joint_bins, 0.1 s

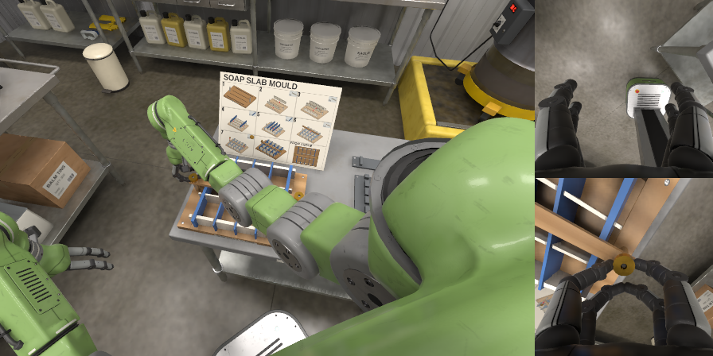R joints -10 39 12 50 135 126 69, 643 -101 89, 0 0 -100, 24 97 0, 23, tips 18 -19 146, 18 20 146, -18 5 141, -18 -5 141. L joints 10 -15 66 65 114 155 -166, 478 268 128, 0 0 -100, 0 -100 0, 126, tips 18 74 147, 18 -74 147, -18 -74 147, -18 74 147. Torso joints 746. Base. Head -33 55. Camera 96 -39 773, 47 -31 -82, -55 -84 0

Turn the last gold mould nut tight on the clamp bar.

128 127 128 130 127 129 141 16 128 128 128 128 128 128 128 128 128 128 128 128 128 128 128 128 128 128 128 255 128 128 128 128 128 128 128 128 128 128 128 128 128 128 128 128 128 128
